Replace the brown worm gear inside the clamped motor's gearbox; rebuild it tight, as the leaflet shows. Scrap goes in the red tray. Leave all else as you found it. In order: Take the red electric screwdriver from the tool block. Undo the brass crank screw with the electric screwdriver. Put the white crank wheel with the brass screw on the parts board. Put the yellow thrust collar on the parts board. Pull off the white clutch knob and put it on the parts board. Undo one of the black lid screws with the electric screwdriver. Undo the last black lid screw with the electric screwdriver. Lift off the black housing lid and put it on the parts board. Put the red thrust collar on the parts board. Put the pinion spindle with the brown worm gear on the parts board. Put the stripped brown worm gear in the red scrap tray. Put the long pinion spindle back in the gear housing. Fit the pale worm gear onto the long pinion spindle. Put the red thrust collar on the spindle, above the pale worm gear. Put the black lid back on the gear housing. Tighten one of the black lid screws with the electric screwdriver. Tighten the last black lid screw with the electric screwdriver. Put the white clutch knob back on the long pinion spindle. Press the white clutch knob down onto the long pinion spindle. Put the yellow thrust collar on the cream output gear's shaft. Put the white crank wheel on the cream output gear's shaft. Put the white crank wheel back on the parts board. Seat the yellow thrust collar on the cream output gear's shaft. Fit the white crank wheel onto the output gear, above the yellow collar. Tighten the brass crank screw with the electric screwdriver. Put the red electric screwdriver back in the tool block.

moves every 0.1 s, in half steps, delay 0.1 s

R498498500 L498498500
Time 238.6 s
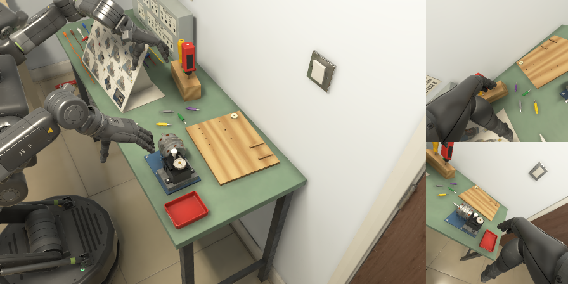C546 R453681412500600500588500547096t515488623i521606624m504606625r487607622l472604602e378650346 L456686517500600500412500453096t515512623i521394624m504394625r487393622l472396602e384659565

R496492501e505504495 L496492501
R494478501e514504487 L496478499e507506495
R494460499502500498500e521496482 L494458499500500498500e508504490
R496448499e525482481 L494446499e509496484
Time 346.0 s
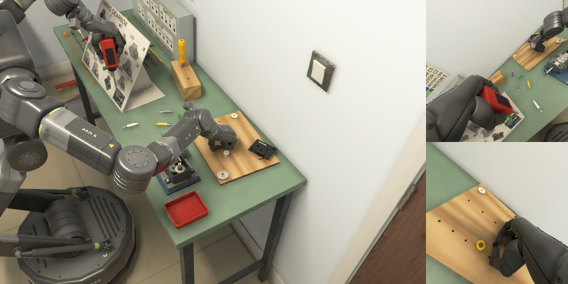C546 R518746476500600500586500551006t518532606i519560608m506544565r490542558l478541552e460680396 L424678516500600500407500464036t515481624i521430625m504430625r487433621l473433609e379624584

Rm500500506l501498503
Rm500500502r500501503
Rm500500502r500500502l500500502
Rm500500502r500500502
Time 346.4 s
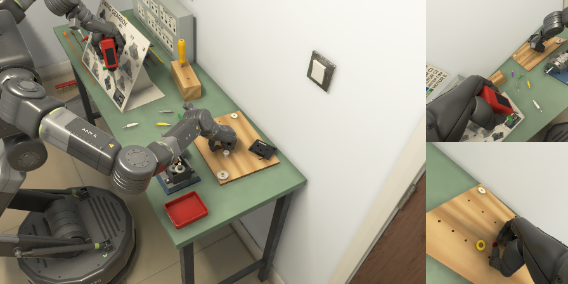C546 R518746476500600500586500551007t517531606i518563608m506544572r490540564l479538557e460680396 L424678516500600500407500464036t515481624i521430625m504430625r487433621l473433609e379624584

R498490500m500500502r500500502
R498482500l500501501
R494468499
R487454494l500501501
R477436488
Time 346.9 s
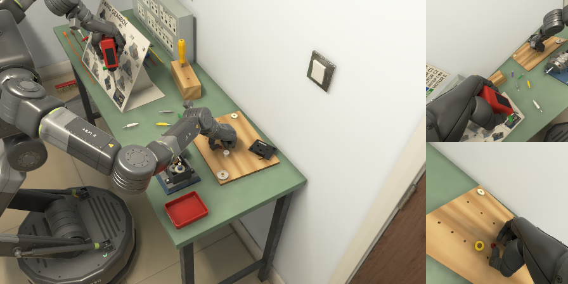C546 R518744476500600500586500551007t517531606i518563608m506544574r490540566l478539559e460679395 L424678516500600500407500464036t515481624i521430625m504430625r487433621l473433609e379624584

R465422478
R454418470500500498500
R442420462
R431434456502498498500
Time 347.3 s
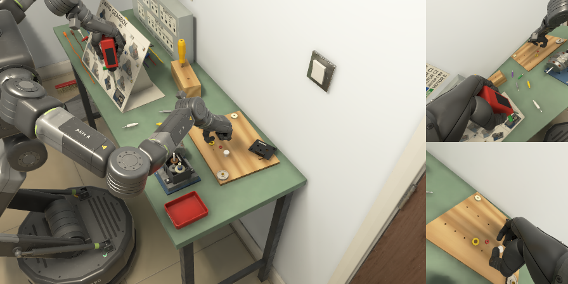C546 R512730472501600500586499551007t517531606i518563608m506544574r490540566l478539559e458674388 L424678516500600500407500464036t515481624i521430625m504430625r487433621l473433609e379624584

R421452450
R414472443502500498500
R409488440502500498500
R412496443504500497500
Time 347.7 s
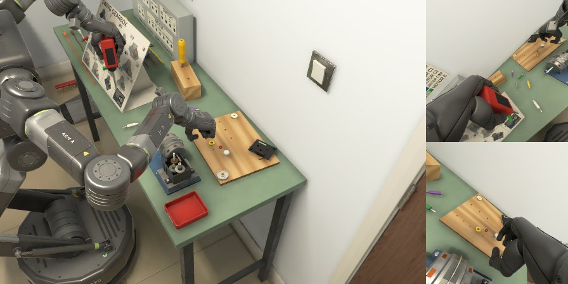C546 R498720463503600501586497551007t517531606i518563608m506544574r490540566l478539559e449667375 L424678516500600500407500464036t515481624i521430625m504430625r487433621l473433609e379624584

R419498448502500498500
R433504460502500498500
R454512472
R475520486502500500500
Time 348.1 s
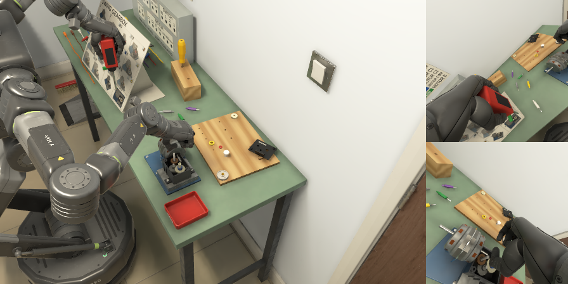C546 R483720452506600503586493551007t517531606i518563608m506544574r490540566l478539559e437659363 L424678516500600500407500464036t515481624i521430625m504430625r487433621l473433609e379624584

R491518496
R498512500
hold
hold
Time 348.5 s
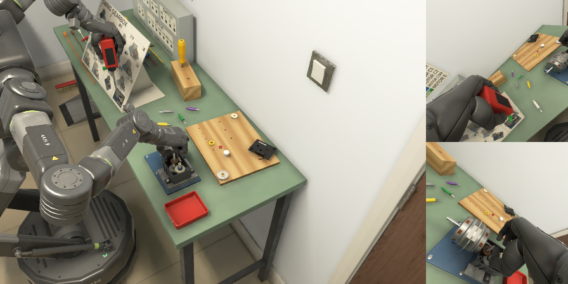C546 R480724450506600504586493551007t517531606i518563608m506544574r490540566l478539559e434658362 L424678516500600500407500464036t515481624i521430625m504430625r487433621l473433609e379624584

hold
hold
hold
R500498502
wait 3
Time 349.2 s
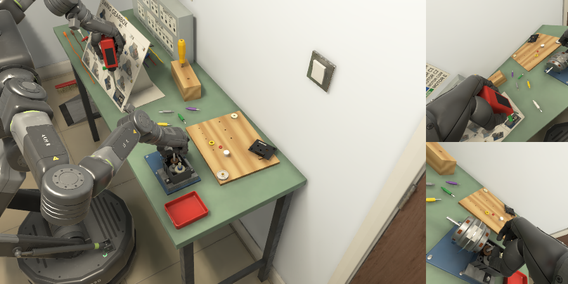C546 R480724450506600504586493551007t517531606i518563608m506544574r490540566l478539559e435658362 L424678516500600500407500464036t515481624i521430625m504430625r487433621l473433609e379624584

R498508500
R498518500
R498524500
R500522500
R498518500
